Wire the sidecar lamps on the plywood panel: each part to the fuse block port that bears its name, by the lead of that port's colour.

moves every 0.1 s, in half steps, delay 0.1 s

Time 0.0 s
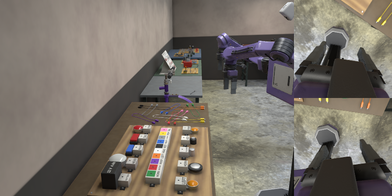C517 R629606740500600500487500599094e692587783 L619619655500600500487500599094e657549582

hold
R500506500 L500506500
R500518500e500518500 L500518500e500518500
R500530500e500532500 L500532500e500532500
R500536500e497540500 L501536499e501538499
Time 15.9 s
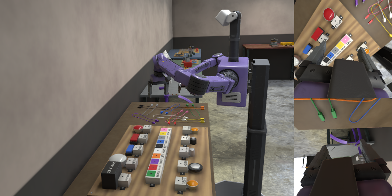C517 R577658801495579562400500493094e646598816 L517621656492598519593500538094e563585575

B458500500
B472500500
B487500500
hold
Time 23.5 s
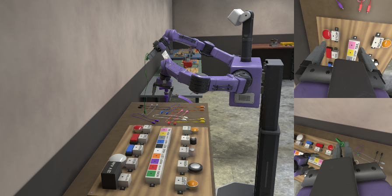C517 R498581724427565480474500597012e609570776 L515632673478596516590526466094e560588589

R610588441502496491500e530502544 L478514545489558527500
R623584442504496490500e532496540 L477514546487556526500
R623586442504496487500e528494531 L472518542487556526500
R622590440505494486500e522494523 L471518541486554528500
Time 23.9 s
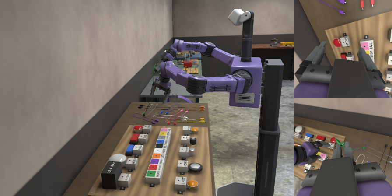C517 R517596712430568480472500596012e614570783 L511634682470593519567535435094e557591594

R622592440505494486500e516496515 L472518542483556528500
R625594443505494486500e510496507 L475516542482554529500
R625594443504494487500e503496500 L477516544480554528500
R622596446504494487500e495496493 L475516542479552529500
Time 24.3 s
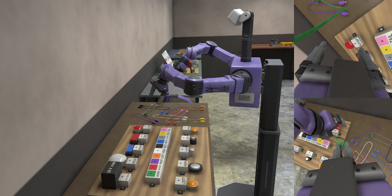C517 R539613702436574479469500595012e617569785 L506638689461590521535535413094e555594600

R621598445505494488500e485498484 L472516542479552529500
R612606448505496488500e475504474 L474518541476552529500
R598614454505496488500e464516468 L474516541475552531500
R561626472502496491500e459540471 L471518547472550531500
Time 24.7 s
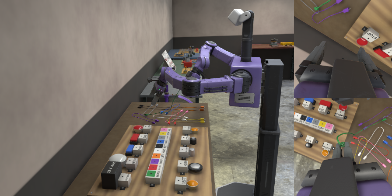C517 R560631692441578480467500594012e613570781 L501641697452585523499525403094e553596605

R524632489501496493500e459562482 L467522554470546530500
R496612502e468564490 L463526561473538524500
R489580506e480550495 L462528566478528518500
R492542503 L470524554486516512500
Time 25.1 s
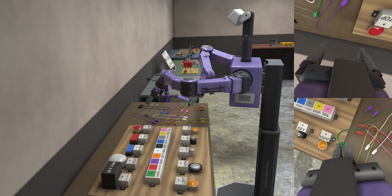C517 R564652689445581479465500594012e607580779 L495645707445580523469505405094e551598616

L481516536
R500502500 L492506517
hold
hold
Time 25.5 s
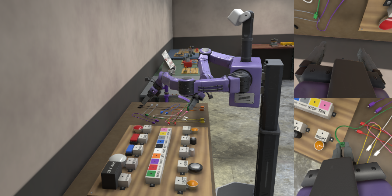C517 R563656690445581479465500594012e606581779 L492648713443579522464500407094e551599622

hold
hold
L498510511499502501460
L497522527497506506460
L493542553495522517460
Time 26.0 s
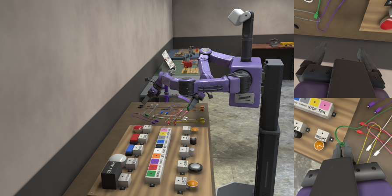C517 R563656690445581479465500594012e606581779 L491649715442578522463499407061e551600624

L489554571494540530460e503538535
R500500500 L488562581492552539460e506546535
L490560583491558543478e507542534
L493558582489560544500e509538538
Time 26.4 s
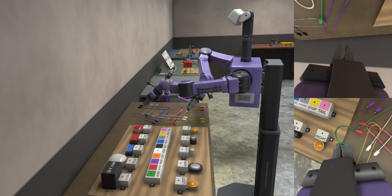C517 R563656690445581479465500594012e606581779 L489659728435567535441485420000e552607631

L496560585491558543500e512540546
L497570589493546534500e520546570
L494578589495530523500e534550590
L496580570498516511500e540552587
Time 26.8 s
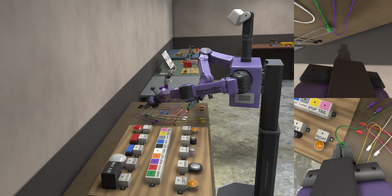C517 R563656690445581479465500594012e606581779 L488671744435555552426467441000e555614642

L499574543
L501554517501502501500
L500534506
L500516500
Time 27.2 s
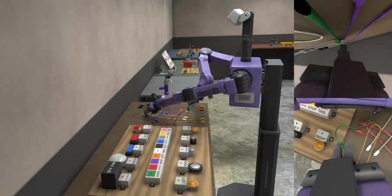C517 R563656690445581479465500594012e606581779 L487682749435554553425465443000e561620652

hold
L507506507
L510502509
L518498513
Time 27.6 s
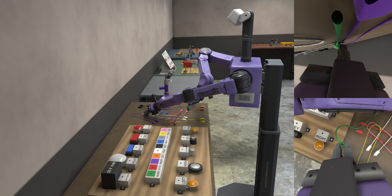C517 R563656690445581479465500594012e606581779 L488683750435554553425466443000e561621652

L520498513
L519498515
L516498512
L512486508505500494500
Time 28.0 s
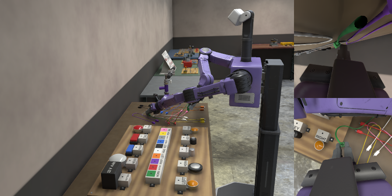C517 R563656690445581479465500594012e606581779 L492683752435554554425466443000e562621653

L507468501509500487540
L505444494517500478540e473470459
L508426488523500469540e468462444
L510416480527500465540
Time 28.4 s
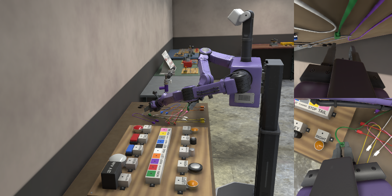C517 R563656690445581479465500594012e606581779 L493675752441556558422480441058e558617647

L512418475525500466536
L510442480519502476500
hold
hold
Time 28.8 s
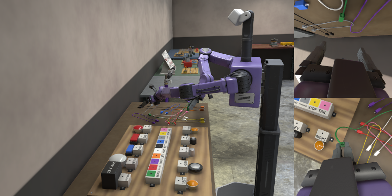C517 R563656690445581479465500594012e606581779 L495663748451557566420500440094e553610638

hold
hold
L503518506499502499460
L508538510497506497460
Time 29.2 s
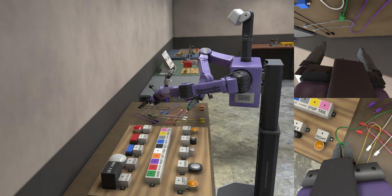C517 R563656690445581479465500594012e606581779 L495664749451557566420500440076e553610638

L512564516494512497460e513522528
L512576516493516496478e516526533
L510582512493514496500e517532537
L505578507497510497500e520534534
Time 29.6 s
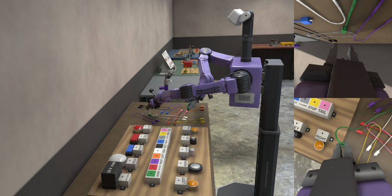C517 R563656690445581479465500594012e606581779 L497677751458561567415500447032e556615644

L503558503
L501538501500502500500
L500516500
L501508499
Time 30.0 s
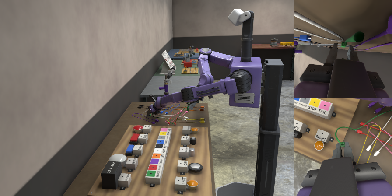C517 R563656690445581479465500594012e606581779 L497685752460562568414500449032e558619648

hold
hold
hold
L499500499500500500495
hold
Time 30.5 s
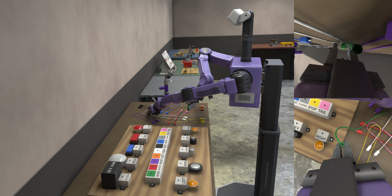C517 R563656690445581479465500594012e606581779 L497685752460562568414500449032e558619648

L497502497500502500500
hold
hold
hold
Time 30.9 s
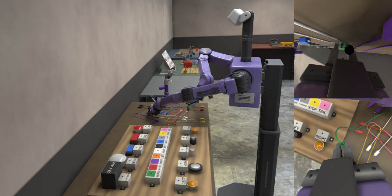C517 R563656690445581479465500594012e606581779 L497686751460562568414500450027e558619648

hold
L501500501500500500473
hold
hold
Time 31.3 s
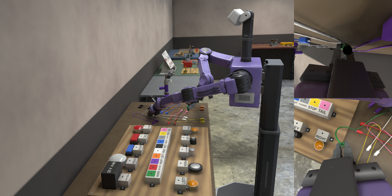C517 R563656690445581479465500594012e606581779 L497686752460562568414500450012e558619648

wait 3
L500480500503502500500
L501454501506504500500
L500410500514502496500e475462459
L501380499521496489500e473454446
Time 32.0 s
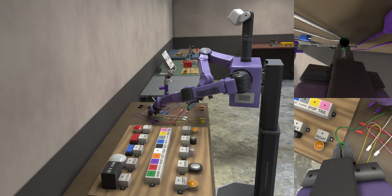C517 R563656690445581479465500594012e606581779 L497681752461560570413501451012e556616645

L495374493526484472500e476454449
L494392486526472456500e482460457
L491420481526464445500
L488438478524460444500
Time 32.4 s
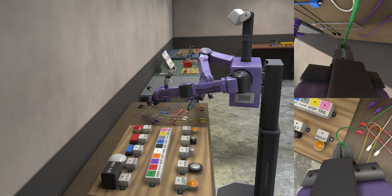C517 R563656690445581479465500594012e606581779 L496660750464556574421524443012e553608636

L486450474521458444500
L484456470519456444500
L483462465516454444500
L480466463516454444500e495476485
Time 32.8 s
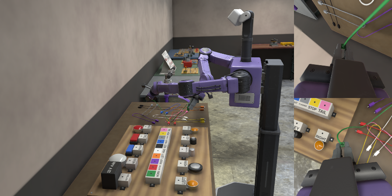C517 R563656690445581479465500594012e606581779 L494651745465559572453555431012e551603632

L480472460514452446500e496480483
L478472459514452446500e498482482
L478476456513450447500e496478483
L478476456513450447500e499480486
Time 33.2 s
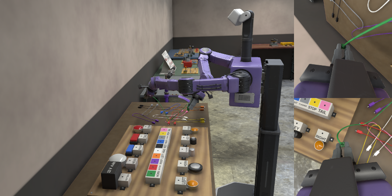C517 R563656690445581479465500594012e606581779 L490646738465565567496571430012e551599629

R494496500 L477478454512448448500
R486490498 L477478454512448448500
R462478495 L478478456512446451500
R439466490501502499500 L478478456512446451500
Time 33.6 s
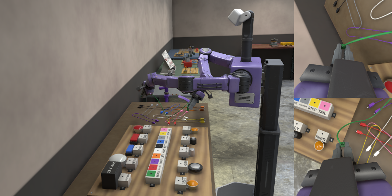C517 R562655690445581479465500594012e606581778 L486642730467571562541570441012e551595627

R412452490503506497500e489484474 L477478454513444453500
R395442488503508497500e484484464 L477478454515444451500
R388436487501510496500e481488458 L478480456515444451500
R385436487501510496500e478492453 L478478459513444453500
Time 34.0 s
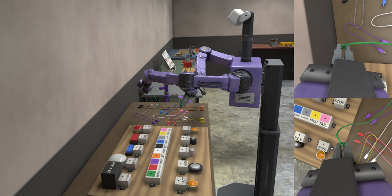C517 R546646688446582482468499595012e603578772 L482638722468576556576556467012e551591625

R388436487501510496500e476496446 L480478460515444454500
R389440488501510496500e476498440 L480478460516442455500
R393440487500510497500e476502435 L478476456518442454500
R397444488501508499500e477506433 L475474450519442455500
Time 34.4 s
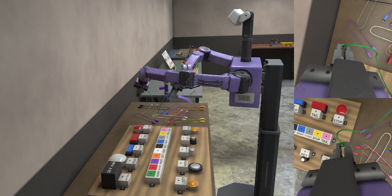C517 R526635686448584486474500597012e599577762 L478634715472580553595532502012e551588625

R412452490500506500500e480506436 L470468441519444458500
R426460492500504500500e485508443 L464462435518444462500
R450472495e489508458 L464462435516456474500
R467480497 L471468446511470485500
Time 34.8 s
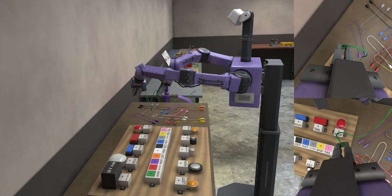C517 R509626684449585488478500597012e596579751 L471627703473581553591503541012e552586622

L483480465505486494500
R494496500 L492490485501494499500
hold
hold
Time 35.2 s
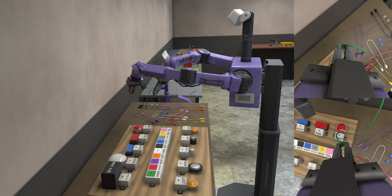C517 R507625683448585488478500597012e595579749 L469625698472580553588500547012e552585620

hold
hold
B500500501
B500500507
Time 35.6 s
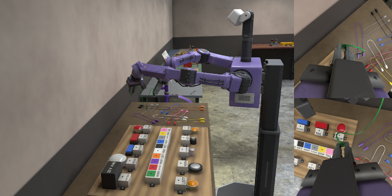C517 R507625683448585488478500597012e595579749 L469625698472580553588500547012e552585620

B500500517
R500500500 B500500529
R500500494 L500500494 B500500540
B500500550
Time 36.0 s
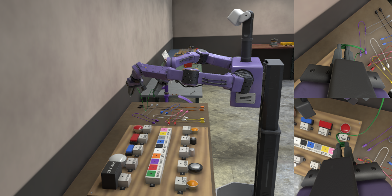C517 R507625673449585485471500596012e590579744 L468625685468580551585500553012e556585612

L500498494 B500500559
B500500567
L501498499 B500500574
R503498497 L503500497 B500500579
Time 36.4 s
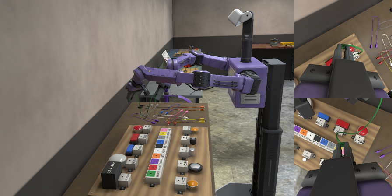C517 R510625645453585476454500589012e579579730 L469625650460580544574500568012e569585594

B500500583
B500500585
L501498499 B500500586
B500500585
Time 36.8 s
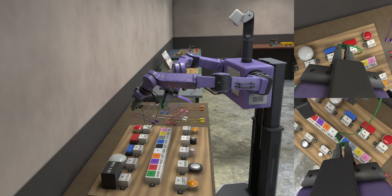C517 R521625610460585466435500576012e568579709 L481625605450580534556500583012e591585575

B500500583
B500500580
B500500574
B500500568
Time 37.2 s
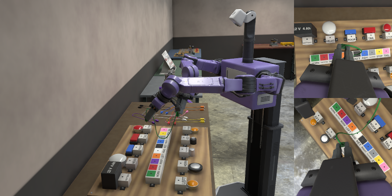C517 R540625580469585457419500559012e563579688 L501625566444580522536500593012e615585562

R499500501 L499498504 B500500559
B500500550
R497500503 B500500540
L497500503 B500500530
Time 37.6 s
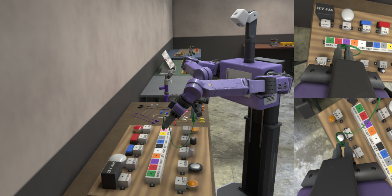C517 R556625562476585453411500546012e562579673 L520625543441580513521500598012e632585556

L497500503 B500500519
R497500503 B502500507
R496500504 L496500504 B511500501
R496500504 B526500499
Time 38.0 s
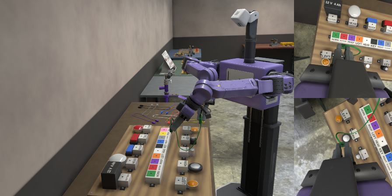C517 R558625560477585452410500543012e561579670 L523624539441580511518500598012e635585555

B541500499
B549500499
B548500499
B538500500
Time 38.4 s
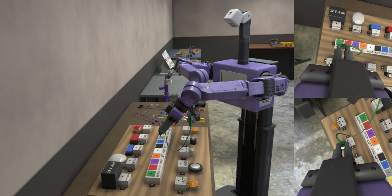C517 R541626550477585453410500544012e546579661 L506626529441580511519500598012e620585546

B522500500
hold
hold
hold
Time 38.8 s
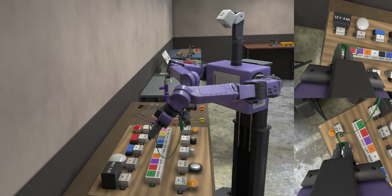C517 R537625548477585452410500544012e541578658 L502625527441580511519500598012e615584542

hold
hold
hold
hold
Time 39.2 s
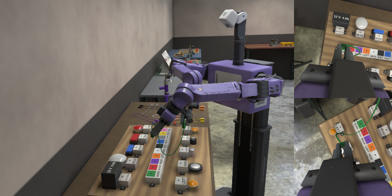C517 R536626548477585453410500544012e541579658 L501626527441580511519500598012e615585543

hold
hold
hold
hold
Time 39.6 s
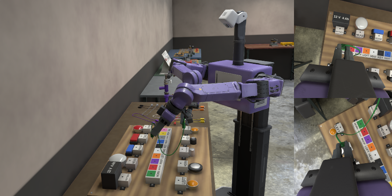C517 R537625548477585452410500544012e541579658 L502625527441580511518500598012e615585543

hold
R497514506 L497514506
R495532514 L495532514
R486574528 L486576528
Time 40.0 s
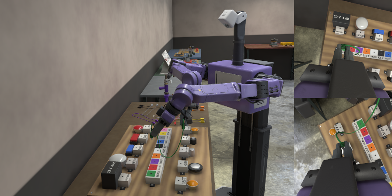C517 R537627549477585452410500544012e540579658 L501627528441580511518500598012e615585543

R476612538e462542530 L476612538
R474640544e459556533 L471640544
R475642542e466558529 L474642541
R485618532e480548517 L483618531
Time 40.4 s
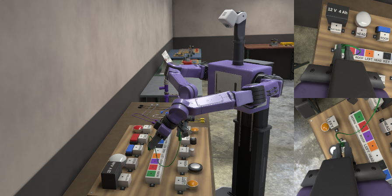C517 R532649556477585452410500544012e534588664 L497649535441580511519500598012e611594545

R494584519 L492584517
R499544507 L499544507
hold
hold
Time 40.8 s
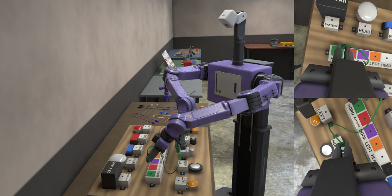C517 R532661558477585452410500544012e533592665 L496661537441580511519500598012e609599546

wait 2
R500500500
R503508500
R511522499
R517536499
